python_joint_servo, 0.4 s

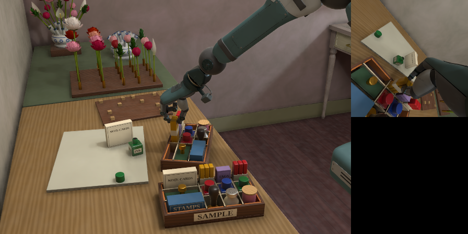R joints -49 39 93 9 -23, 487 496 114, 24 -9 -97, 38 92 1, 7, tips 16 32 124, 15 63 125, 6 45 65. Torso joints 618. Base. Camera -547 720 637, 88 -19 -44, -23 -97 -2
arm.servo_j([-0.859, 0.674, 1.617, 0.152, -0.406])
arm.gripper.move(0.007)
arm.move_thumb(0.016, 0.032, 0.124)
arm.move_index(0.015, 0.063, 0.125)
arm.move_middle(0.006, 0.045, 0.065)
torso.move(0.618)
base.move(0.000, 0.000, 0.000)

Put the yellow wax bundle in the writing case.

arm.servo_j([-0.852, 0.694, 1.617, 0.133, -0.411])
arm.gripper.move(0.000)
arm.move_thumb(0.016, 0.037, 0.123)
arm.move_index(0.016, 0.059, 0.124)
arm.move_middle(0.006, 0.045, 0.064)
